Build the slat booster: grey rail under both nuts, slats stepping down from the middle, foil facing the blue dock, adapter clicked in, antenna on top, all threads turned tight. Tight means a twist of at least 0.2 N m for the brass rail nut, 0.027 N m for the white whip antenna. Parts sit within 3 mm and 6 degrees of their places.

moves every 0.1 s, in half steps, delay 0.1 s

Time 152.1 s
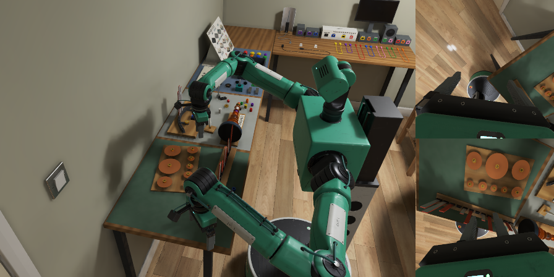C538 R493715521499600500463499593038e533668602 L495712398500600500454500589110e570681347

R531514376497436499500e462506403
R530528379500436500500
R531542384500434500500
R529558392498436501500
R525562404498442501500
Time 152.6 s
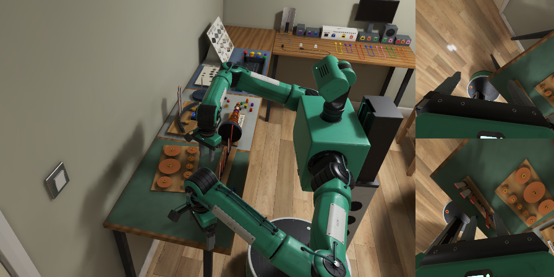C538 R501722488500600500416500554038e524673576 L496712398500600500454500589110e570681347

R518556430500454500500
R512540456498470501500
R508520480498484501500
hold
R502498503
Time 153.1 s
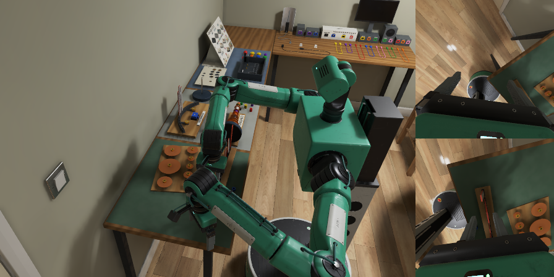C538 R504734473499600499403500526038e522678566 L495712398500600500454500589110e569681347

hold
hold
hold
R501498504
hold
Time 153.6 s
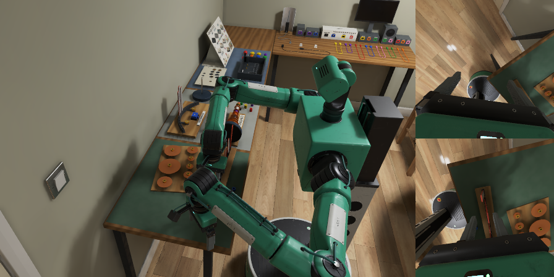C538 R504734474499600499403499526038e522679566 L496712398500600500454500589110e570681347

hold
hold
R504516502
R504534502
R504540502
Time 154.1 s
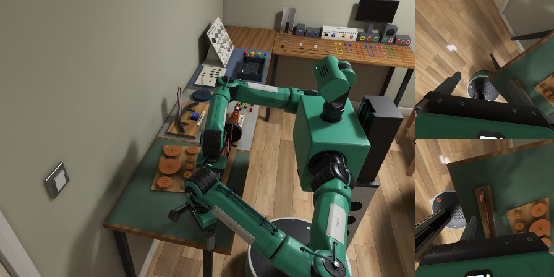C538 R504736474499600499403499526038e521680566 L496712398500600500454500589110e570681347

R504536502500500500462
R504520502
hold
R503498501
R501496502
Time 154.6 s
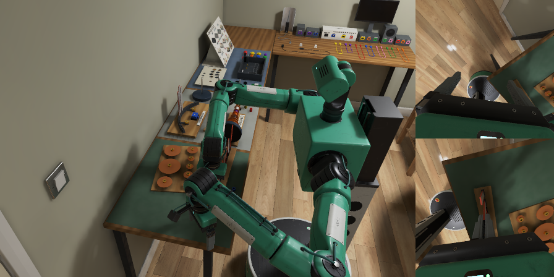C538 R504743474499600499403499526003e521683566 L496712398500600500454500589110e570681347

R501478502
R499460503500502500500
R484454508500512500500
R467458522500524500500
R461466560498544501500
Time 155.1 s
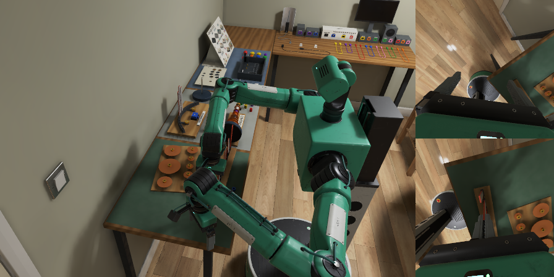C538 R500734476500600500406500535003e522679567 L496712398500600500454500589110e570681347

R464474598498560501500
R476482622500564500500
R485486630500564500500
R487486629500566500500
R487486629500566500500e537486598
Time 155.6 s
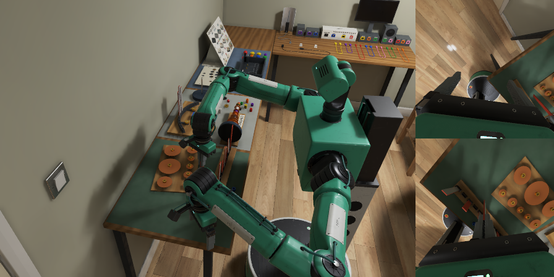C538 R494730503499600499436500577003e527676595 L495712398500600500454500589110e570681347

R487488629500564500500
R487490629500564500500
R488492630499564498500
R488494630499564498500
R485496630502566499500
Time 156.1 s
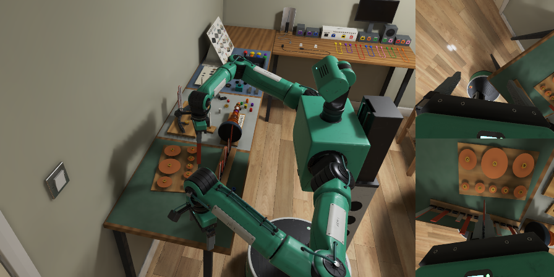C538 R490727538499600498493501600003e541675621 L496712398500600500454500589110e570681347

R485496630502566499500e554500567
R487498629500564500500e555500562
R487498629500564500500
R487498629500564500500
R485498630500564500500
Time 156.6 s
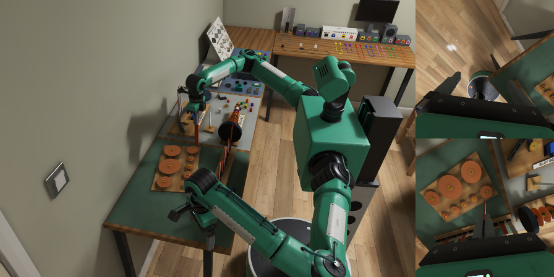C538 R485727573499600499552501585003e557676638 L496712398500600500453500589110e570681347

R485498630500564500500
R487500629503564501500
R486500627503564501500e535500524
R486498627500564500500
R484496628500566500500
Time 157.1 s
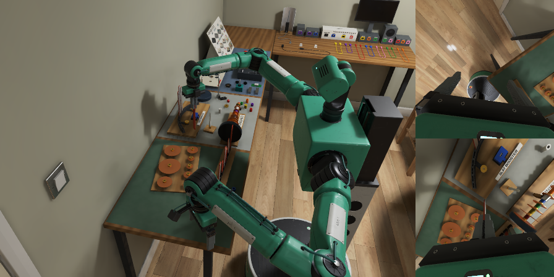C538 R481727612499600499594501534003e568678647 L496712398500600500454500589110e570681347

R487498629500564500500
R487498629500564500500
R487498629503564501500
R484498628503564501500
R480500621500562500500
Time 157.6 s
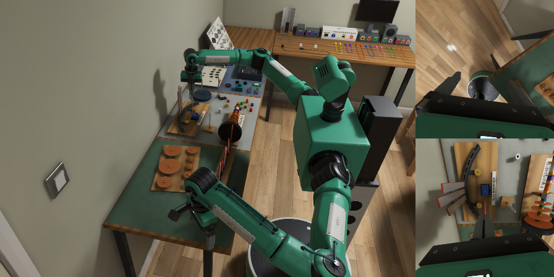C538 R477727644499600499598500480003e571680649 L496712398500600500454500589110e570681347

R467512599500550500500
R455522573503532501500
R448526542503516501500
R453524517
R473514503
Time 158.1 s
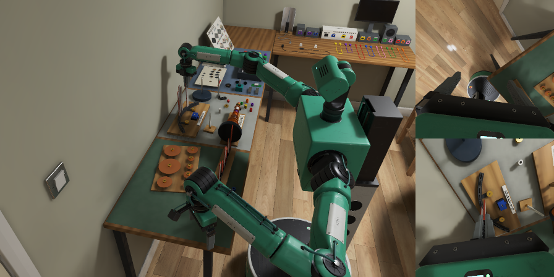C538 R466733665500600499585499448003e556683638 L495712398500600500454500589110e570681347

R493502497
hold
hold
hold
hold
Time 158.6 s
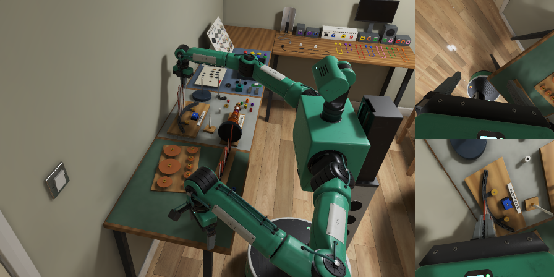C538 R465733665499600499586500449003e554684638 L496712398500600500454500589110e570681347

R502498496
R503498493
hold
hold
R503502501
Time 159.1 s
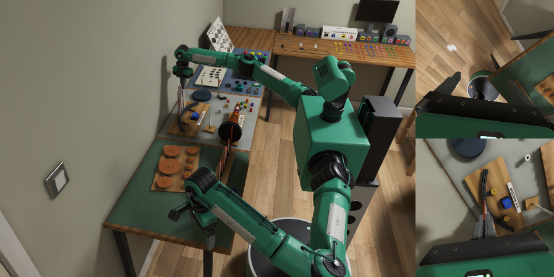C538 R465733665499600499586500449003e555684638 L496712398500600500454500589110e570681347

R501504502
R502504499
R501504497
R502504499
R502504499
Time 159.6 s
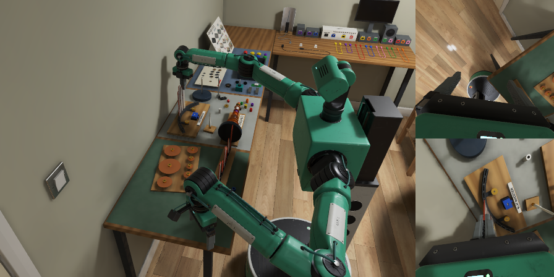C538 R464735665499600499586500449003e554684637 L496712398500600500454500589110e570681347

R503506498
R502508499
R502510499
hold
hold
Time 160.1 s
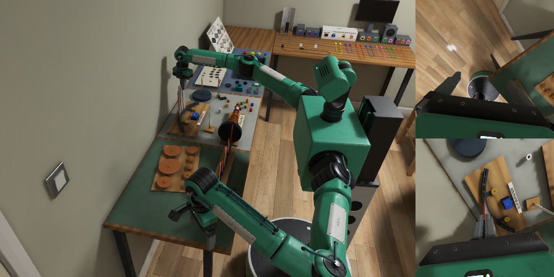C538 R464735664499600500586501449003e554684637 L496712398500600500454500589110e570681347

hold
hold
hold
R502498499
R502490499
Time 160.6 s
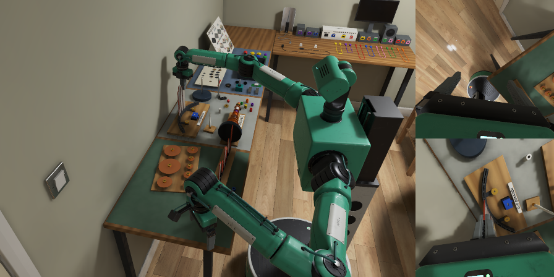C538 R464735664499600500586500449003e554684637 L496712398500600500454500589110e570681347

R503488501
R504490499
hold
hold
hold
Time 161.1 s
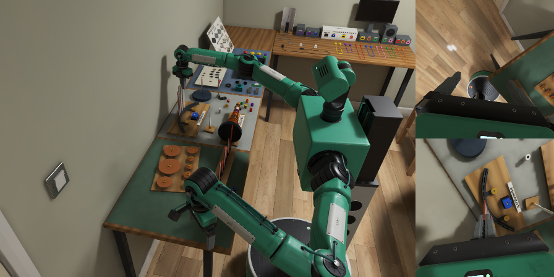C538 R464733664499600499586500449003e554684637 L496712398500600500454500589110e570681347

hold
R503498501
R506498501
R506498501
hold
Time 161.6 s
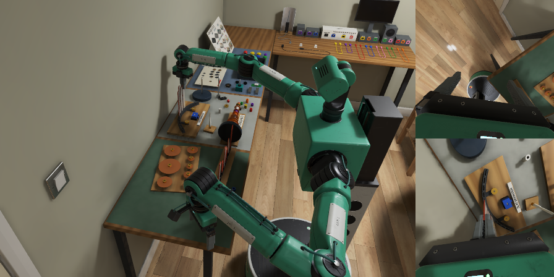C538 R465734665499600499586500449003e554684638 L496712398500600500454500589110e570681347

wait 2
R503500501
R504502502
R504504502
R503506501
R502506499
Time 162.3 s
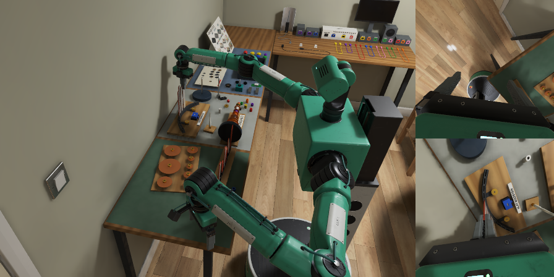C538 R465734665499600499586500449003e554684638 L496712398500600500454500589110e570681347

R501504497
R502504496
R503504498
hold
hold
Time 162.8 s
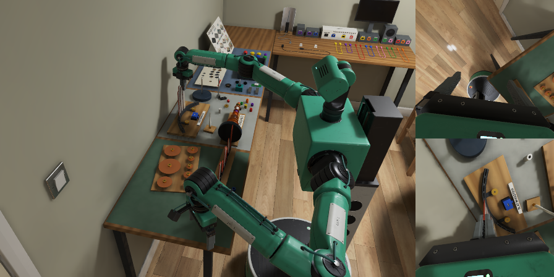C538 R464736665499600499586500449003e554685638 L496712398500600500454500589110e570681347

hold
R503506501
R503514501
R503516501
R504516499
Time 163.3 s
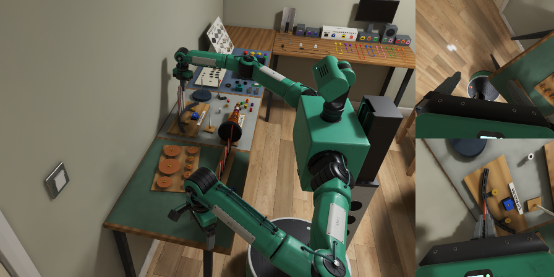C538 R464738665499600499586500449003e554686638 L496712398500600500454500589110e570681347

R503508498500494500500
R503504498500490500500
hold
R503504501
hold
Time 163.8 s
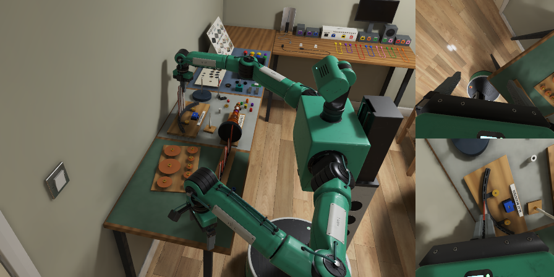C538 R465739665499600500588500452003e555686638 L496712398500600500454500589110e570681347

hold
hold
hold
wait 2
R503504501498500501510
R503504501498500501506
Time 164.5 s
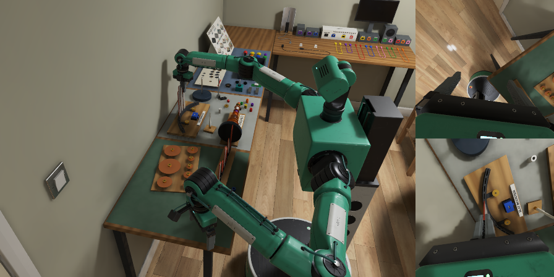C538 R465740665499600499588500452013e555687638 L496712398500600500454500589110e570681347

hold
hold
hold
R503488498
R502476499
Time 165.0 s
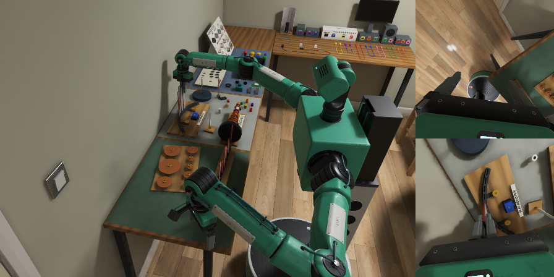C538 R465740665499600499588500452007e555687638 L496712398500600500454500589110e570681347

R502464499
R503456498e487476487
R511452491
R518450481500498500531
R536450457500496500500
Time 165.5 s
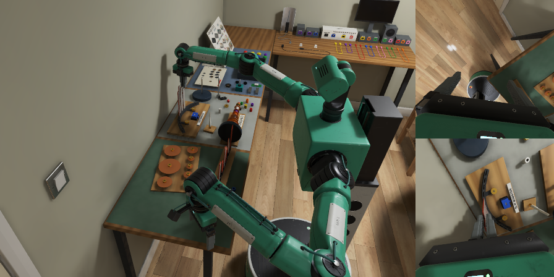C538 R466728663499600499588500453009e557680639 L495712398500600500454500589110e570681347

R556448432500496500500
R571460412500494500500
R578476400499492498500
R578490397499492498500
R578496397499492498500
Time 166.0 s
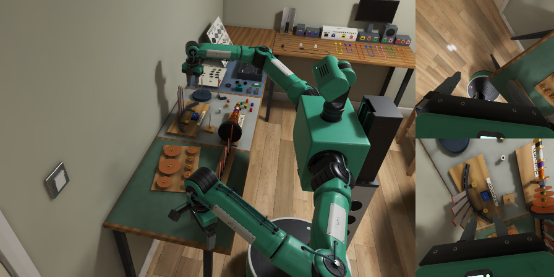C538 R483720640499600500591501458038e576677651 L496712398500600500453500589110e570681347

R580498396499492498500
R582498395497492499500e537500516
R580500396497494499500e529498512
R580500396499494498500e519498507
R580500396499492498500e512498504
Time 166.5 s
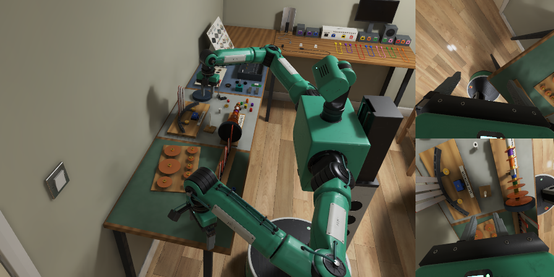C538 R504720612499600500593501464038e587678656 L496712398500600500453500589110e570681347

R579502395499492498500e507496503
R578512397497494499500
R577522399497492499500
R572538406499492498500
R566552415499494498500
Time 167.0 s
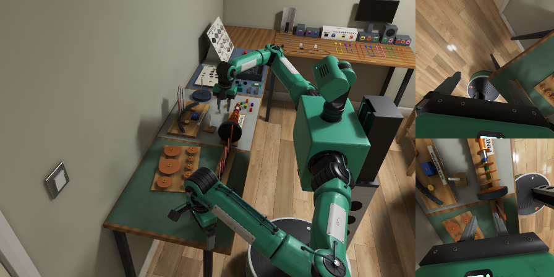C538 R524725585499600500596501471038e586677655 L496712398500600500454500589110e569681347

R551552435499494498500
R533542459
R517524479497498499500e489498495
R509508492
hold
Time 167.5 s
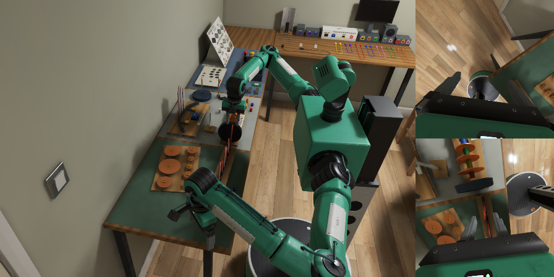C538 R532734575499600499596501474038e582678654 L495712398500600500454500589110e569681347

hold
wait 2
R501498502
R499498503
hold
hold
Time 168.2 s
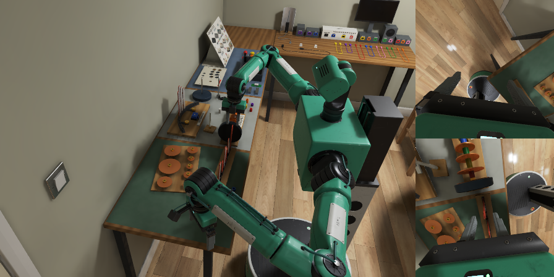C538 R531734575499600499597500474038e582678654 L496712398500600500454500589110e570681347

hold
R498518504
R494534509
R496540508
R499536503500498500462
R503522501
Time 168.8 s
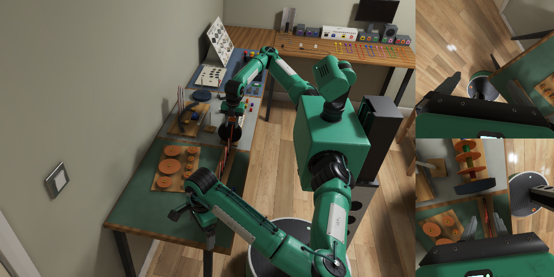C538 R530741576499600499597500474037e582681654 L495712398500600500454500589110e570681347

R503508501
R503500501
R503496501
R503480501
R498462501500498500500
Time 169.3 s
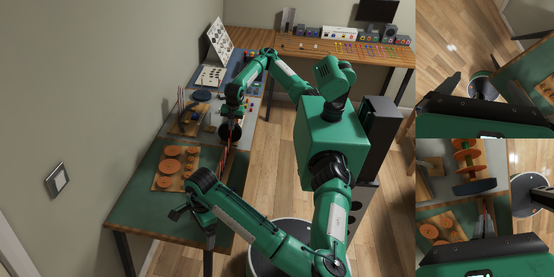C538 R530742576500600499597500475003e582681654 L496712398500600500454500589110e570681347

R483454507501486502500
R468452509501468502500
R462434516500440500500
R461408521500418500500e493468490
R469392525501408502500
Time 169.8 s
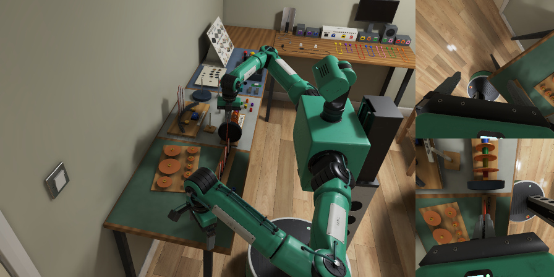C538 R523727579500600499600500508003e581676653 L495712398500600500453500589110e570681347

R474388529501404502500
R467406544500402500500
R452428558500402500500
R443452569501402502500e489498495
R439470574501402502500e489500495
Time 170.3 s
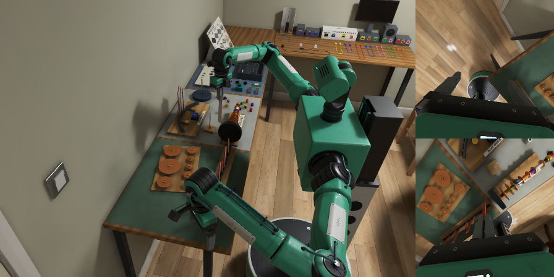C538 R512702590500600498556501583003e579672651 L496712398500600500453500589110e570681347

R432486581501402502500e484506494
R425494589501402502500e477510491
R422500593501402502500e473510489
R424506591501402502500e468508485
R431512584502402503500e468510485
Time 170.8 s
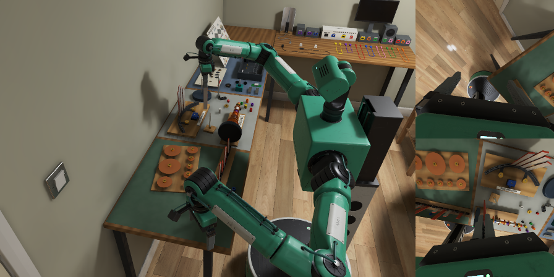C538 R493699613500600498468502595003e573674649 L496712398500600500454500589110e570681347

R437520575502402503500e467510483
R441542570501404502500e467516483
R443568567501404502500e468524485
R453592553501404502500
R459606537501408502500
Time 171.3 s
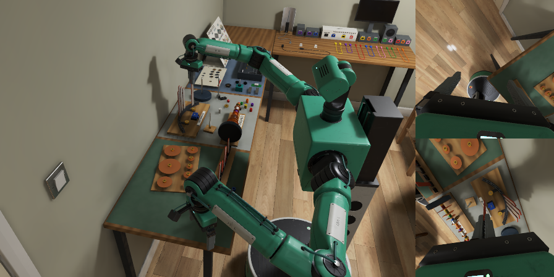C538 R476711633500600498406501533003e566679645 L496712398500600500454500589110e570681347

R445598525501438502500
R428578519501470502500
R431554512
R450534507
R476514504
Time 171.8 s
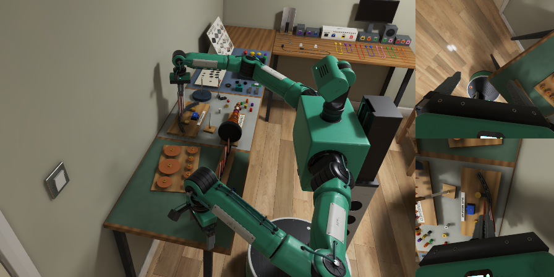C538 R459733639500600499400500495003e552686636 L495712398500600500454500589110e570681347

hold
hold
hold
R499500496
R500504493
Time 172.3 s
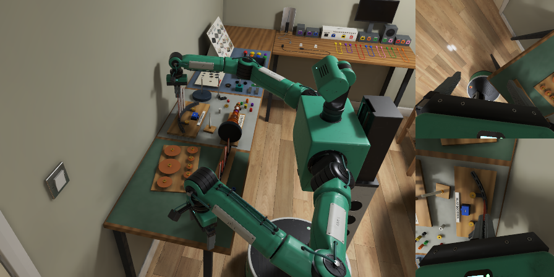C538 R458734639500600499400500495003e551687635 L496712398500600500454500589110e570681347

R502504496
R504504502
R504504502
R504506502
R503506501
